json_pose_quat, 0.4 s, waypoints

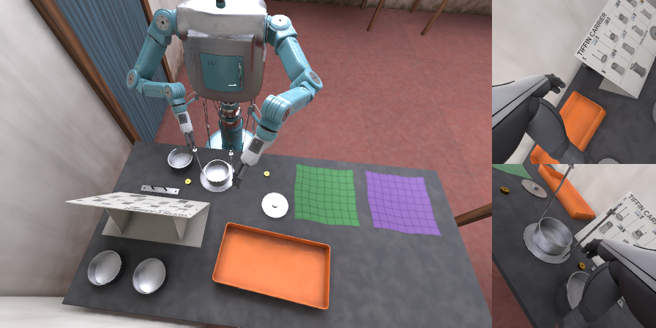R 418 -109 114, 1 6 -100, 94 34 3, 96, tips 16 -34 109, 21 127 109, 4 128 111. L 653 184 301, 0 0 -100, -89 45 0, 96, tips 15 36 106, 21 -130 107, 4 -131 108. Base. Camera 1036 205 965, -51 -5 -86, -11 99 2
{"right": {"position": [0.418, -0.109, 0.114], "rotation": [0.012, -0.574, -0.819, -0.029], "gripper": 0.096, "thumb": [0.016, -0.034, 0.109], "index": [0.021, 0.127, 0.109], "middle": [0.004, 0.128, 0.111]}, "left": {"position": [0.653, 0.184, 0.301], "rotation": [0.001, 0.525, -0.851, 0.001], "gripper": 0.096, "thumb": [0.015, 0.036, 0.106], "index": [0.021, -0.130, 0.107], "middle": [0.004, -0.131, 0.108]}, "base": [0.000, 0.000, 0.000]}

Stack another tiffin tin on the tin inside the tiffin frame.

{"right": {"position": [0.486, -0.153, 0.095], "rotation": [0.010, -0.574, -0.819, -0.025], "index": [0.021, 0.128, 0.110]}, "left": {"rotation": [0.000, 0.528, -0.849, -0.001], "thumb": [0.015, 0.036, 0.107]}, "base": [0.001, 0.000, 0.001]}
